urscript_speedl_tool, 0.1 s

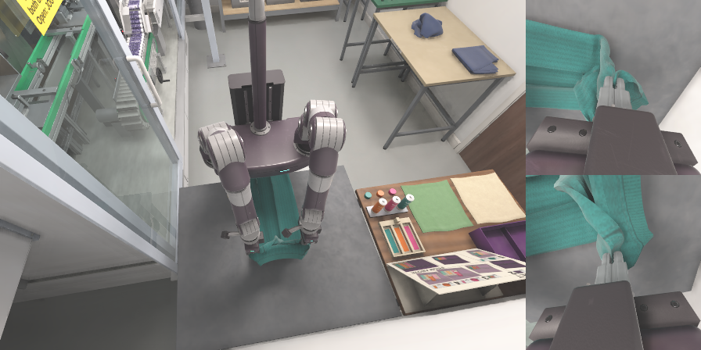R -50 987 268, 3 100 -9, 16 -9 -98, 4. L 153 988 301, 0 99 -11, 16 -11 -98, 4. Base. Camera 1302, -1 85 52, 100 1 0

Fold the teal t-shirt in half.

speedl(in_tool([0.009, -0.069, -0.080, -0.06, 0.00, 0.01]), a=5) # right
rq_move(255) # right
speedl(in_tool([-0.009, -0.073, -0.083, -0.06, 0.01, -0.01]), a=5) # left
rq_move(255) # left
set_base([0.000, 0.000, 0.00])
